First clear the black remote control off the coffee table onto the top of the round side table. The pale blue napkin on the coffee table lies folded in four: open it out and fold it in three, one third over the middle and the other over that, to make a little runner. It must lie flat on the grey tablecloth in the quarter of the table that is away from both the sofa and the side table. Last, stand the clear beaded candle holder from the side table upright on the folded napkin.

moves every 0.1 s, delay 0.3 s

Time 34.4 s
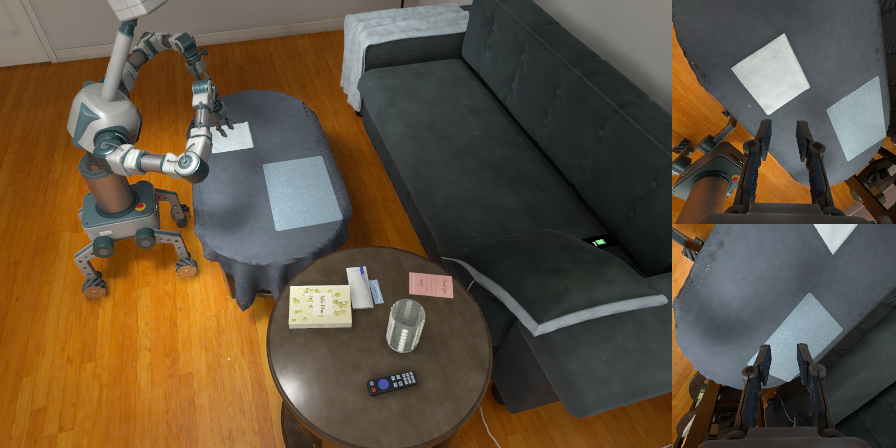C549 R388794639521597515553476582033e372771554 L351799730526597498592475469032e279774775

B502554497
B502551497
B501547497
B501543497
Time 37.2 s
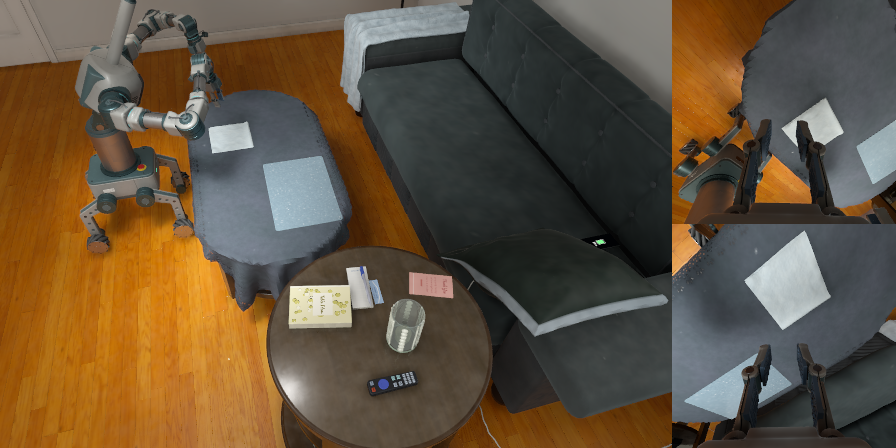C549 R366810709515598515524482595033e355778624 L335812791521598497590480462032e265778843

R483538524496474501500 L493531499501503504500
R484538524496474500500 L494531499501503504500
R484538524497475500500 L493531499501502504500e503509499
R483538523497475500500 L493530498500502504500e503507499
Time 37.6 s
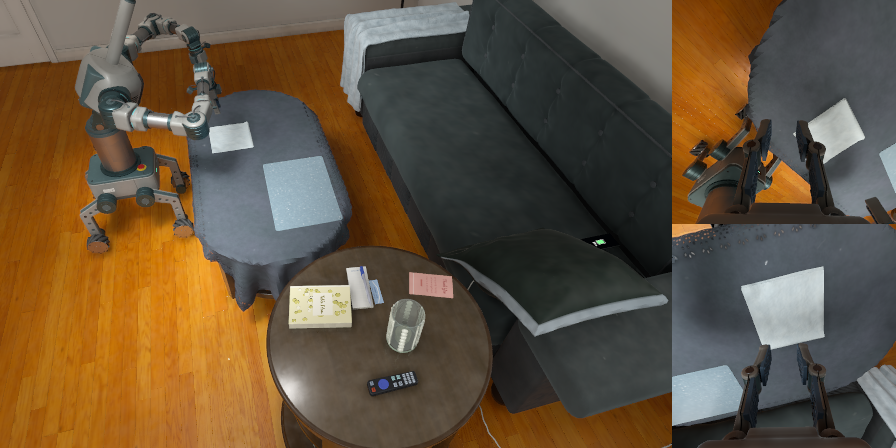C549 R359827721508599512486489598033e357786634 L333827790514599498590486458032e264782843

R484538523496474500500 L493530498500503503500
R484537523496475500500 L493530498501503503500
R483538524496475501500 L493530498501503504500
R484537522496476501500 L494529499501502504500
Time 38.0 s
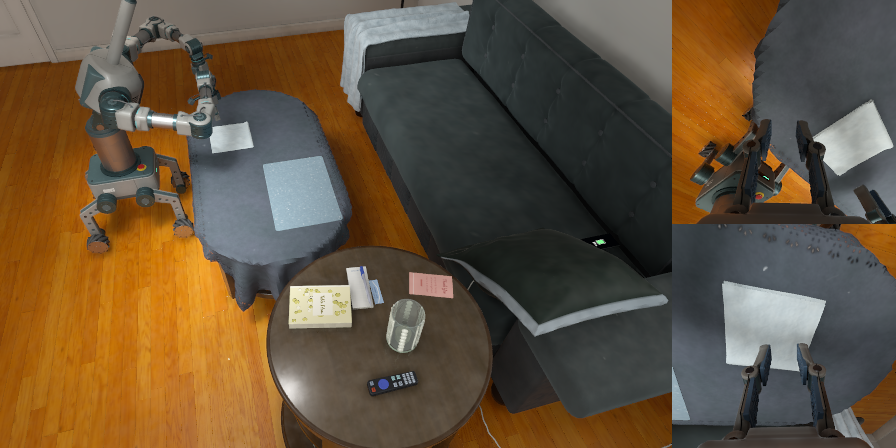C549 R352846732504600508449495586033e357795646 L330841790508600498589492455032e264786843

R487532520497478500500 L495526499501502503500
R490523515499484500500 L496518498500502502500
R493513509500490500500e496504513 L497510499500501501500
R497505503 L498503499
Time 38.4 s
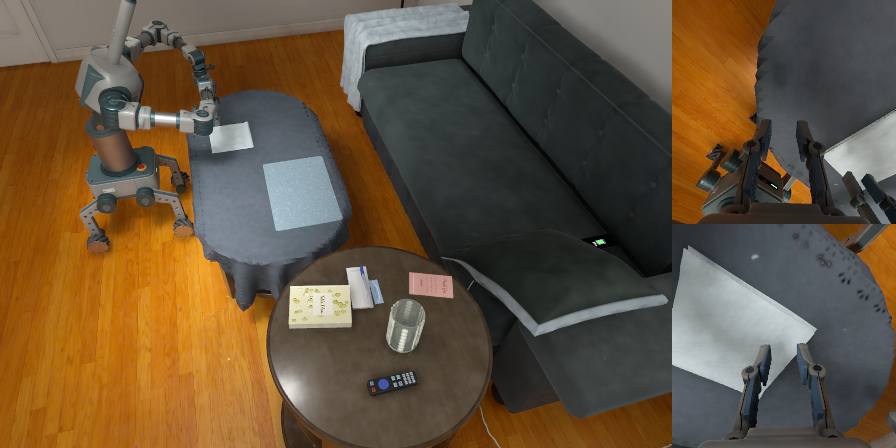C549 R346861741500600502424499565033e355802661 L328854790503600499587497452032e265791842

R499500500500499499500
hold
hold
hold
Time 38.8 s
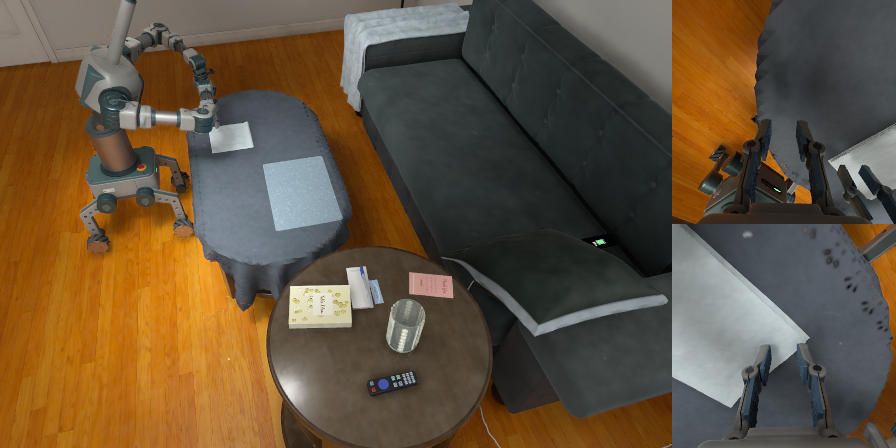C549 R343868746500600500414500550033e353804667 L327860790500600500587500450032e266794842

hold
hold
R500498500
hold
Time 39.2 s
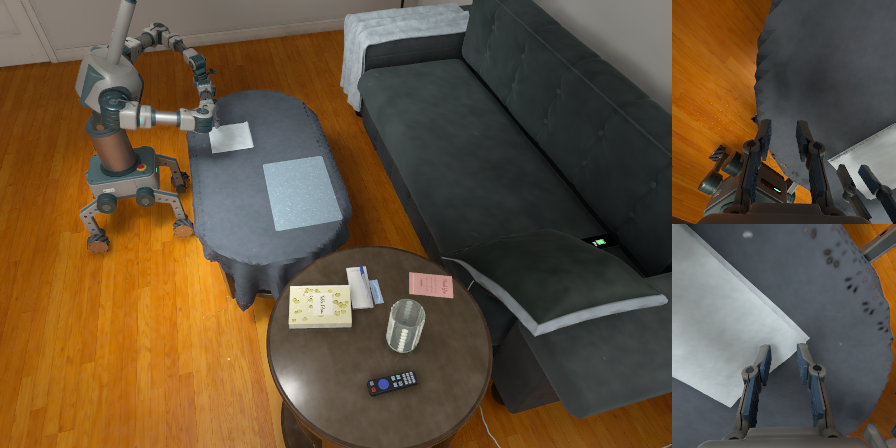C549 R343869746501600500413501550033e353804667 L327860790500600500587499450032e266794842

hold
R499498499
hold
R499500499
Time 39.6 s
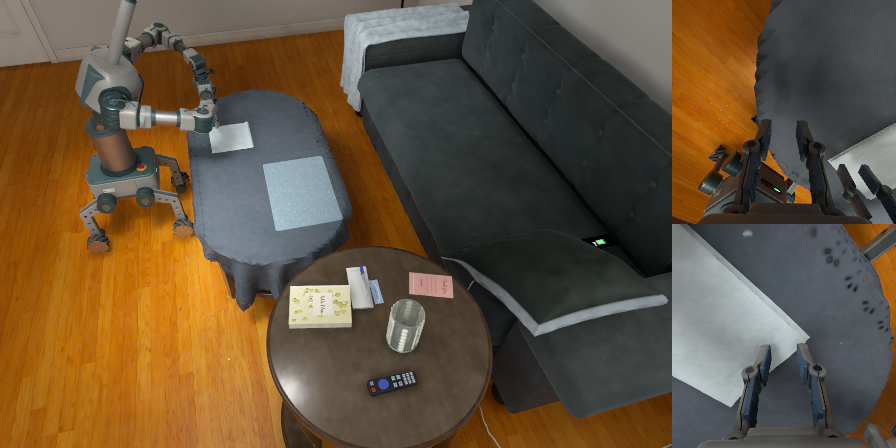C549 R343869746501600500413501550033e353804667 L327860790500600500587499450032e266794842

R499502498
R499506496
R498510495
R498512496
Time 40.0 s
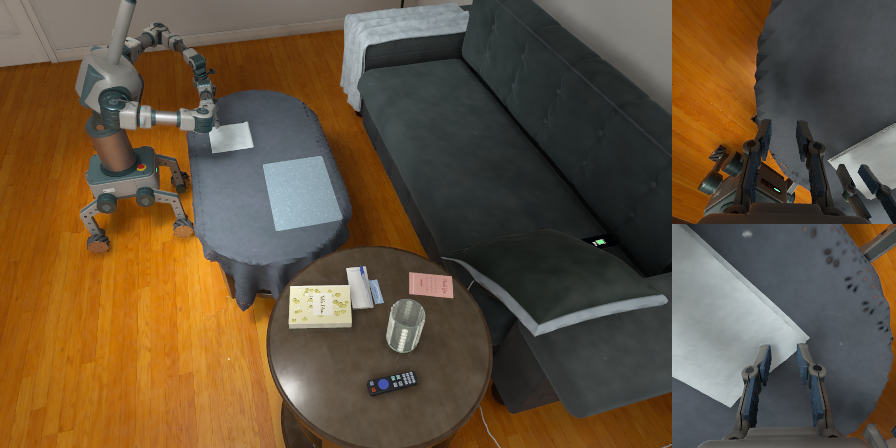C549 R343869746501600500413501550033e353804667 L327860790500600500587499450032e266794842

R499510497
R500506498
R499503499500500501497
R499503499500500501496
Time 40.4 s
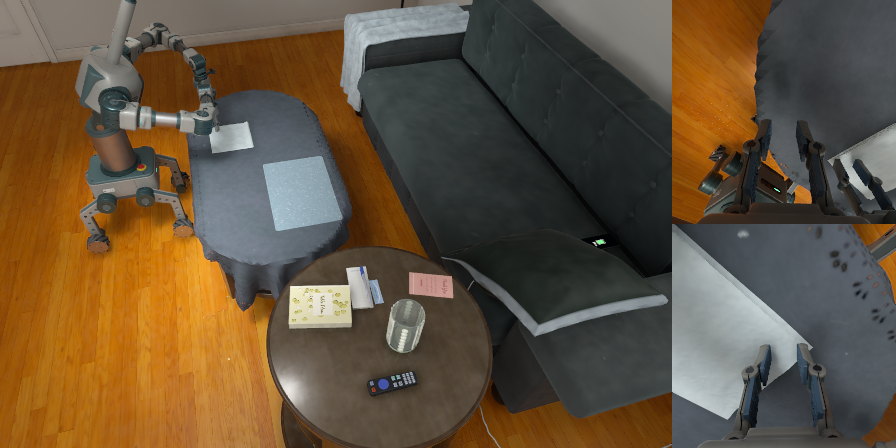C549 R342874744501600500413501550033e352807666 L327860790500600500587499450032e266794842

R500503499500500500508
hold
R500503498
hold
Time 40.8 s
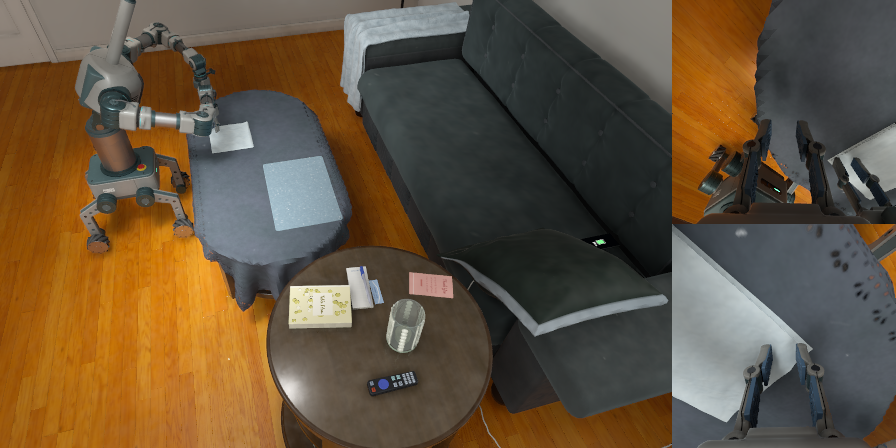C549 R342874745500600500413500550030e352807666 L326860790500600500587499450032e266794842

hold
hold
R501501498500500500492
R502500497499500500490
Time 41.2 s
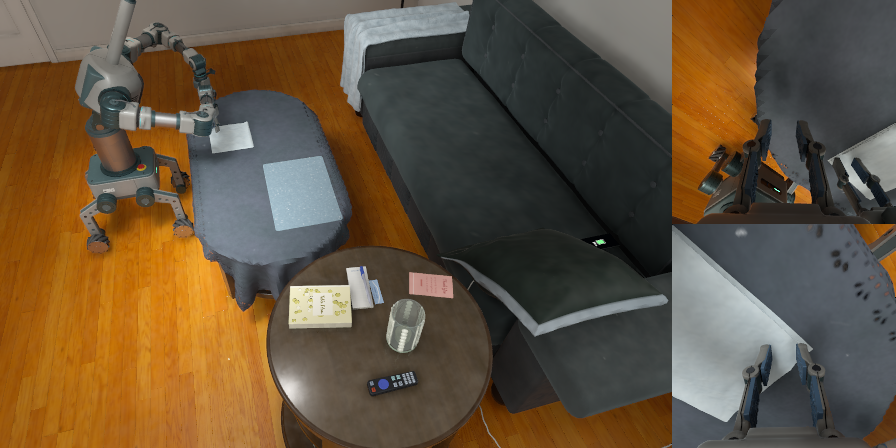C549 R342874744500600500413500550032e352808666 L326860790500600500587499450032e266794842

R503500497499500499490
R503500497500500499490
R503500497500500500491
R503500497500500500494
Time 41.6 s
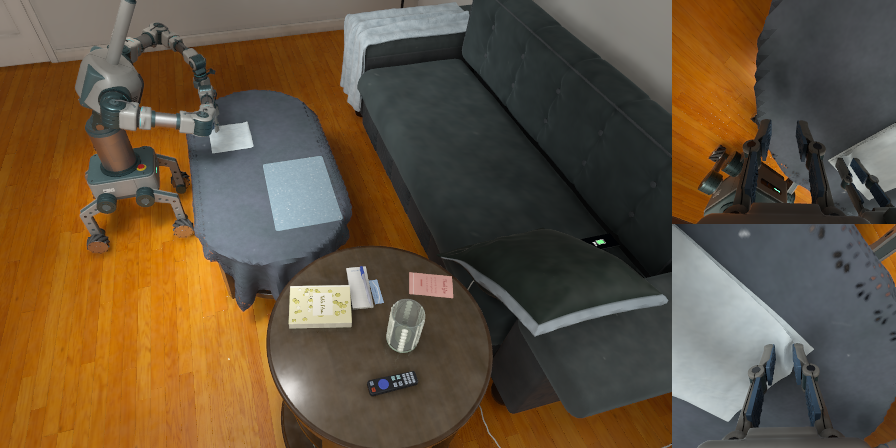C549 R343874744500600500413500550020e352807666 L327860790500600500587499450032e266794842

R502500498
R502500498500500500495
R502500498
R502498497
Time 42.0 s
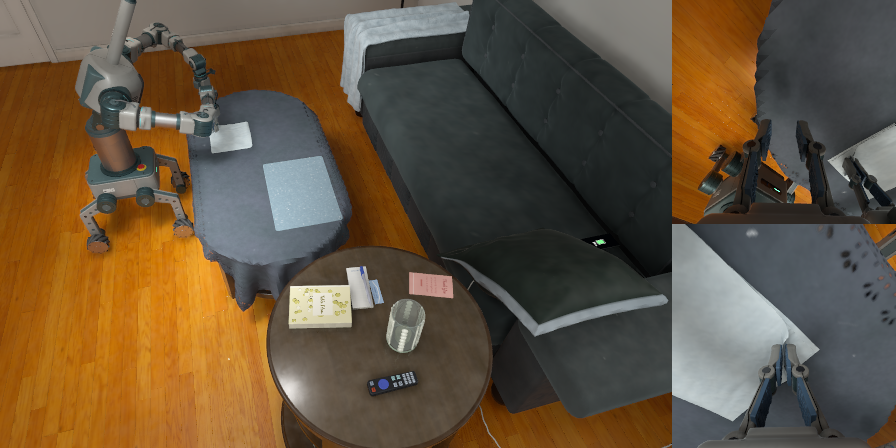C549 R344874743500600500413500550004e352807665 L327860790500600500587499450032e266794842

R505494496500502500500
R508488495500504500500 L500499498
R514480491500507499500 L502500493
R521477487500510500500 L504501485
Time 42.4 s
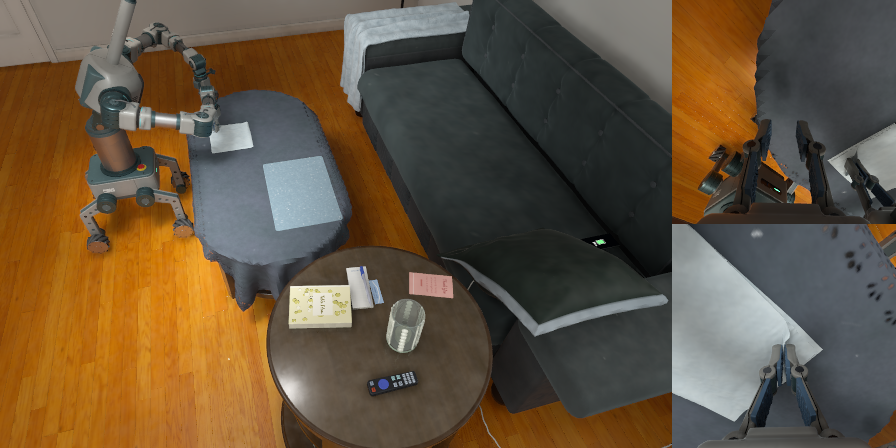C549 R345874743500600500413500550002e353807664 L327860790500600500587499450032e266794842

R526481484500513500500 L509503472
R530487482500515500500 L513505461e539510483
R531491480500515500500 L515507454
R532492480500515500500 L516507453
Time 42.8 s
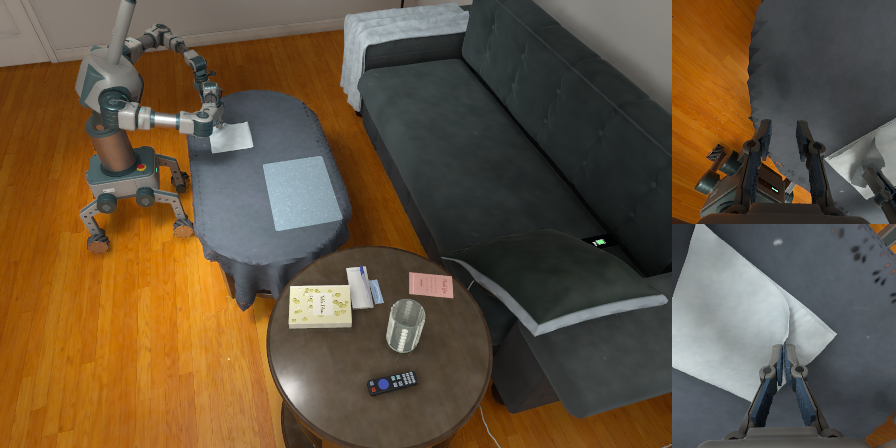C549 R353866738500600500421500561002e355803659 L328861785500600500587499450032e269795841

R532492481500516500500 L516506453500500500500
R531492481500515500500e501494489 L516506454
R530493482500514499500e501494491 L515506455
R527493484500513499500e501496493 L513506459
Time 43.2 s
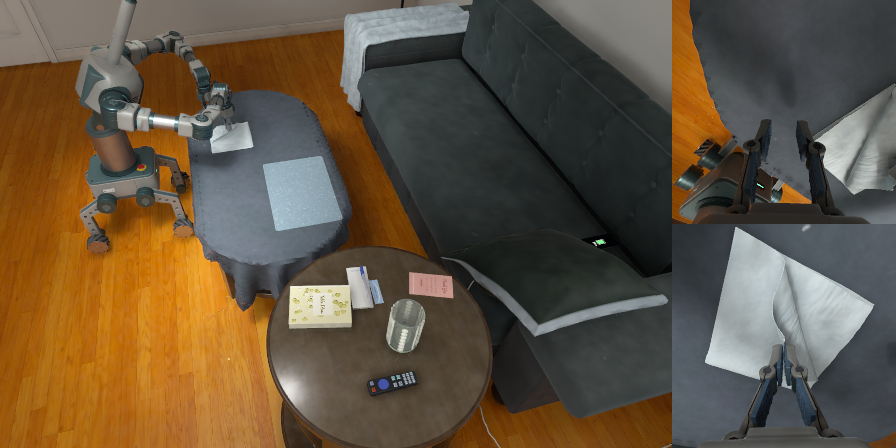C549 R367863730500600500437500578002e356801651 L335865765500600500587500450032e286800832

R519495487500510500500 L509505470
R511496492500506500500 L506502482
R505497496500503499500 L502499492
hold
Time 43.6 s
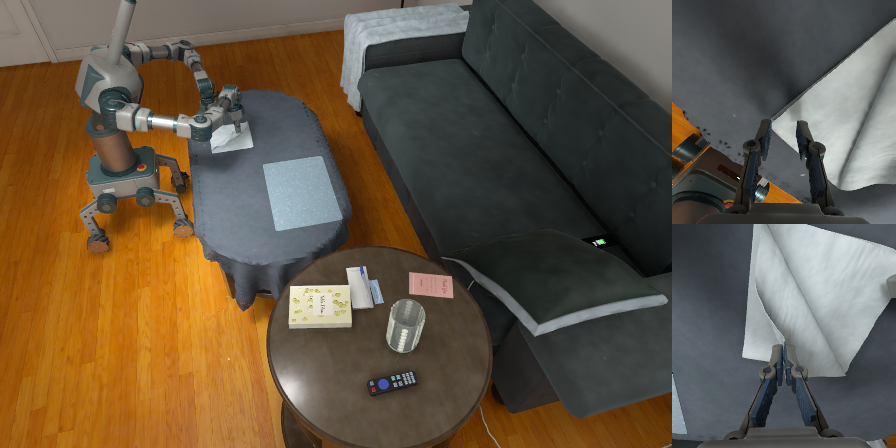C549 R379860722500600500454500589002e357798646 L342868747500600500587500450032e302805818

hold
L500498500
hold
R499498500
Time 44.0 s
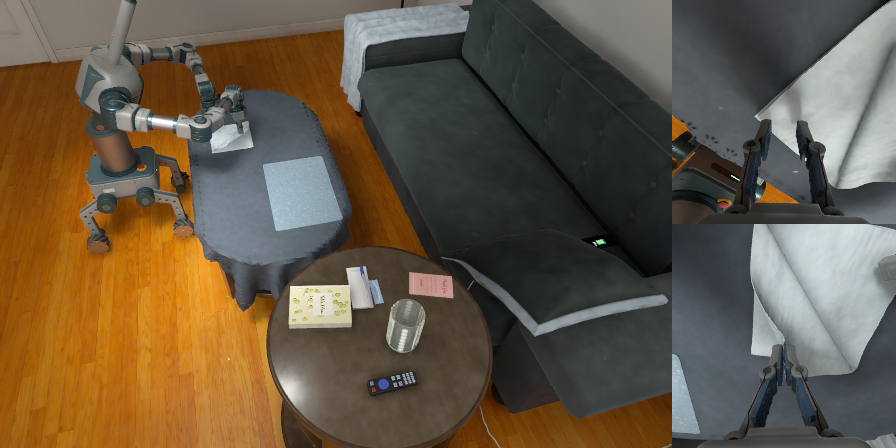C549 R382860721500600500458500591002e357798645 L343868744500600500587500450032e305806814

R499498501
L499499501
hold
hold
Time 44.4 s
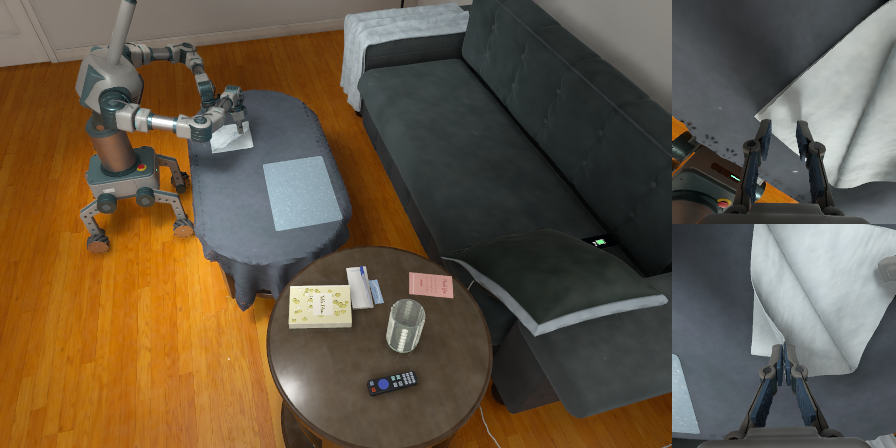C549 R382860721500600500458500591002e357798645 L343868744500600500587500450032e305806814

hold
L499501500
L499505501
L499509502
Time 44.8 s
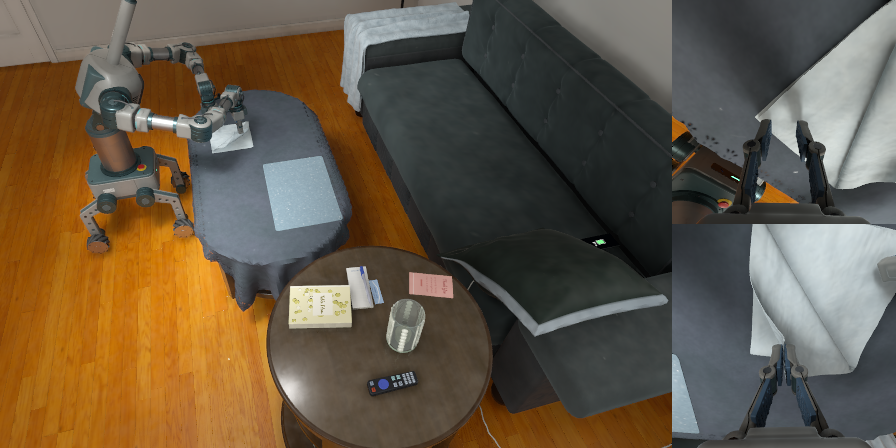C549 R382860721500600500458500591002e357798645 L343868744500600500587500450032e305806814

L499511502
L499510501
L499507500
L499504500
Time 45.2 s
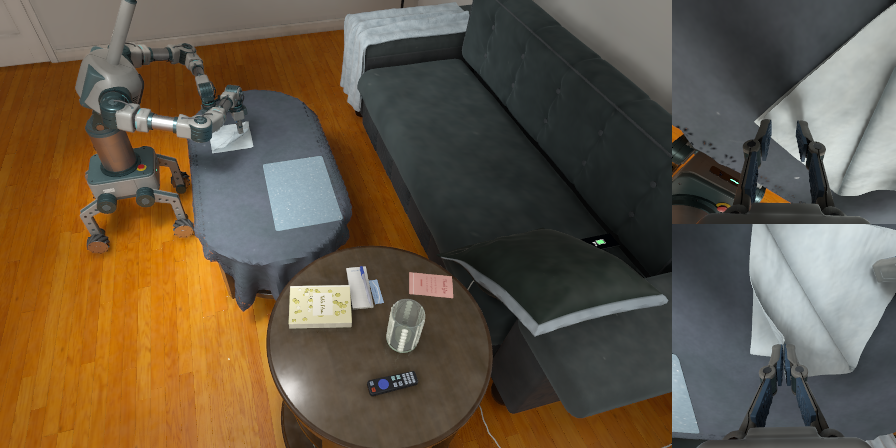C549 R382860721500600500458500591002e357798645 L343872745500600500587500450032e304808814

R499499500 L499503500
hold
hold
L500502499500500500490
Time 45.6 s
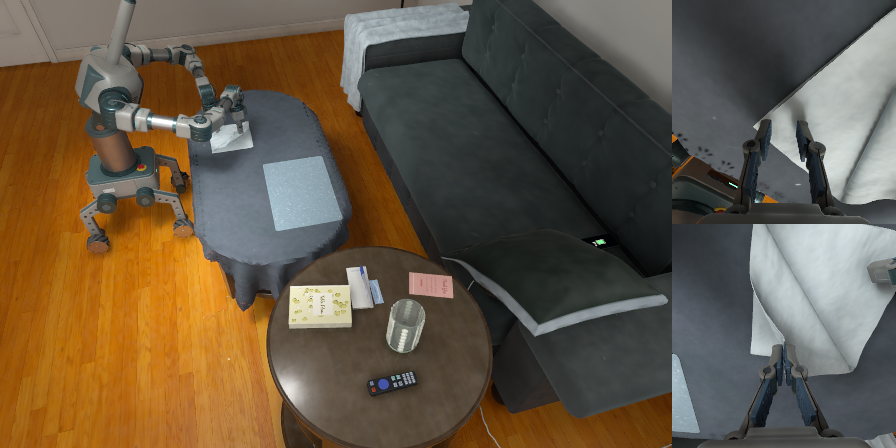C549 R382860721500600500458500591002e357798645 L343874745500600500587500450032e304809814

L502501499500500500490
L503501498500500500490
L502502498500500500490
L502502498500500499490
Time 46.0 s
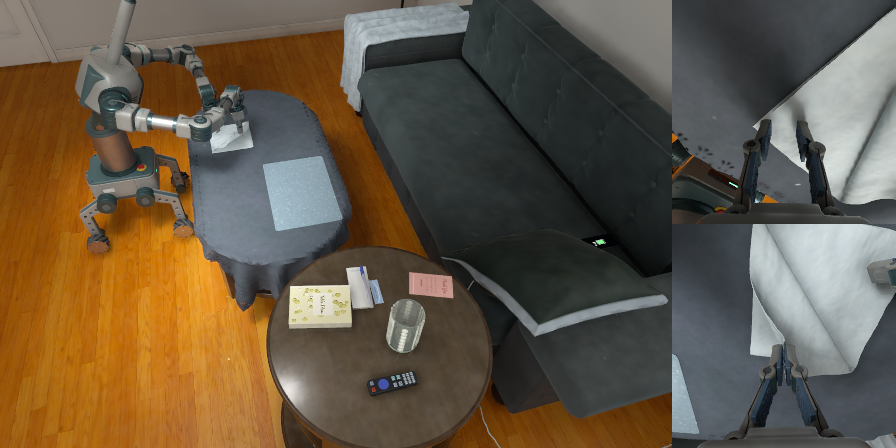C549 R381860721500600500458500591002e357798645 L343874745500600500587500450029e304809814

L502502498500500499492
L502502498500500500494
L502501498
L502501498499500500495
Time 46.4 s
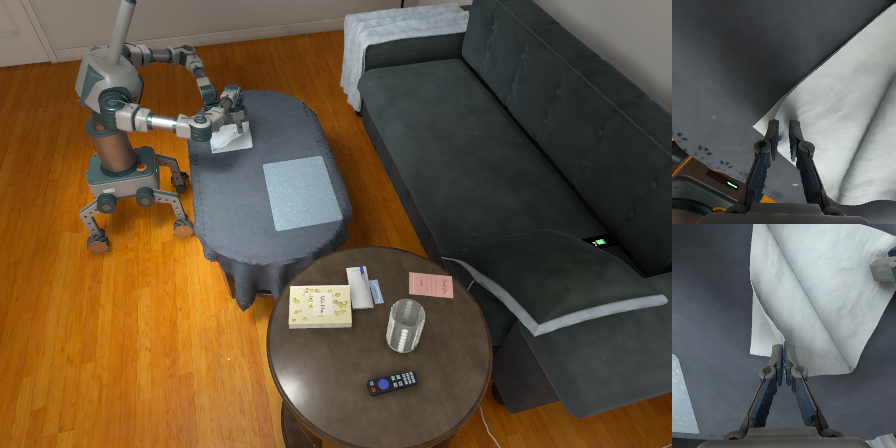C549 R381860721500600500458500591002e357798645 L344874744500600500587501450013e305809813

L502501499
L501501499
hold
hold
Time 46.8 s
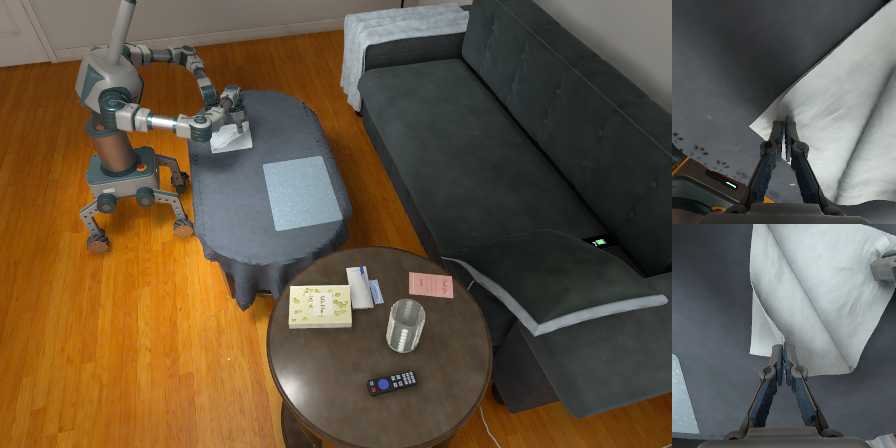C549 R381860721500600500458500591002e357798645 L345874743499600500587501450002e305809812

hold
hold
hold
R500493497501504500500 L502494502500499498500
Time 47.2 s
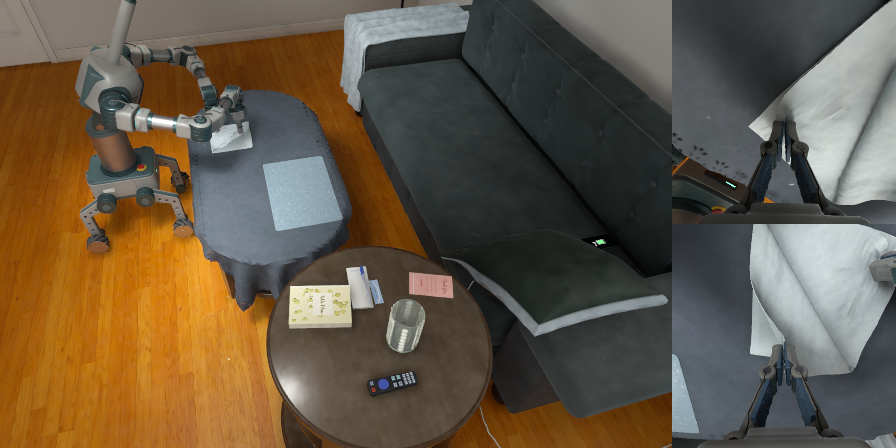C549 R381860721500600500458500591002e357798645 L345874743499600500587501450002e305809812

R501486495502508500500 L504485504499497497500e499491505
R503475492503513499500 L508470508498494496500
R504467488505519499500 L510457512497491495500
R505463486506523499500 L511451514497490494500
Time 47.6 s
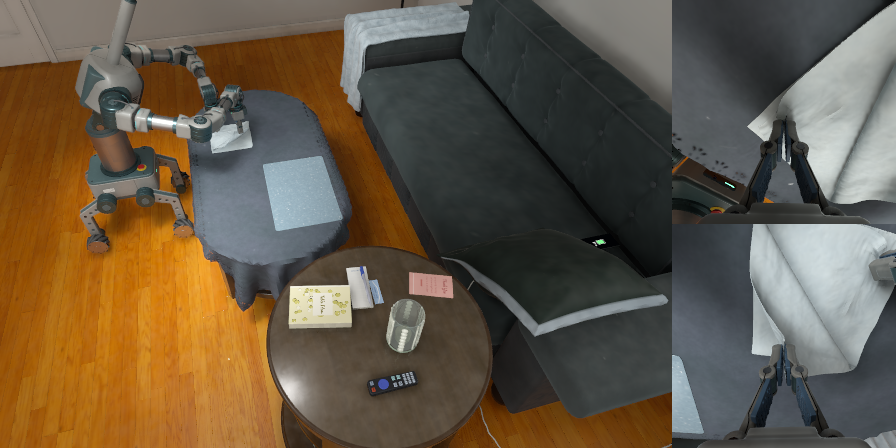C549 R382858720500600501462499592002e357798644 L346873744501600500587499451002e305809813

R506462486506524499500 L512450515497490494500
R506461486506523499500 L513450515496489494500
R506460485506523499500e498485482 L513449516496489493500e493478512
R506460485506524499500e498484484 L513449515497490493500e494477510
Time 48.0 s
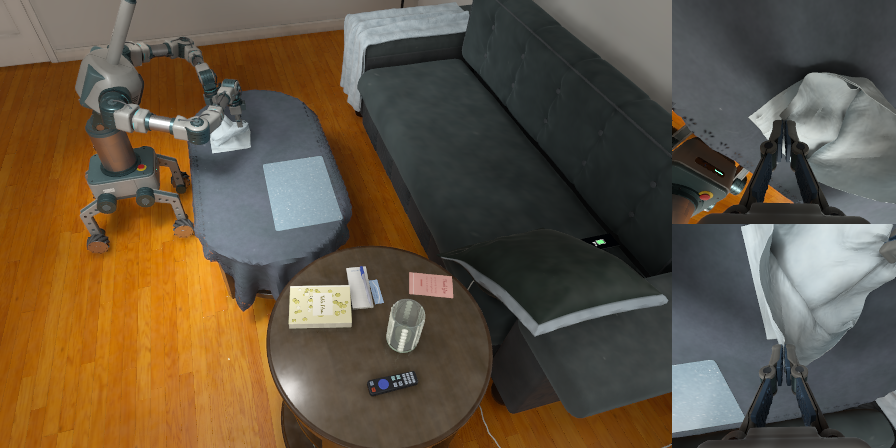C549 R384844716504600508490492599002e357793636 L351854749510599496592489463002e303801819

R507461486506524499500e498486486 L514449515497490493500e495479507
R508461487506524499500 L515451516497489494500
R510462488506523499500 L517453516497489494500
R513461489507522499500 L520453517496490493500
